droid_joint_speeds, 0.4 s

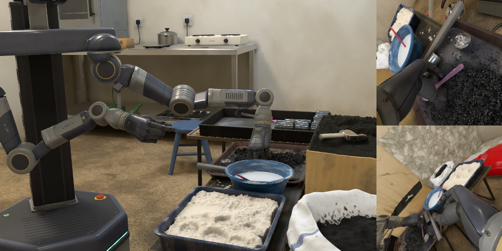R joints -71 26 0 87 -37 -44 120, 342 341 205, 11 97 -22, 99 -13 -7, 14, tips 15 27 125, 15 67 125, 7 43 74, -10 40 66, -21 39 60. L joints 73 67 -34 25 56 -91 -118, 362 682 28, -1 27 -96, -55 80 23, 29, tips 15 -25 124, 24 -69 126, 6 -69 125, -10 -40 63, -22 -39 57. Torso joints 183. Camera 1610 -148 538, -89 39 -24, 41 91 -3

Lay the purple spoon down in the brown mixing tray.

[0.00, 0.00, 0.00, 0.00, 0.00, 0.00, 0.00, 0.86, 0.000, 0.000, 0.000, 0.000, 0.000, 0.000, 0.000, 0.000, 0.000, 0.000, 0.000, 0.000, 0.000, 0.000, 0.000, 0.00, 0.02, 0.01, 0.07, 0.00, -0.06, 0.06, 0.69, 0.000, 0.000, 0.000, 0.000, 0.000, 0.000, 0.000, 0.000, 0.000, 0.000, 0.000, 0.005, 0.002, 0.000, 0.006, 0.000]
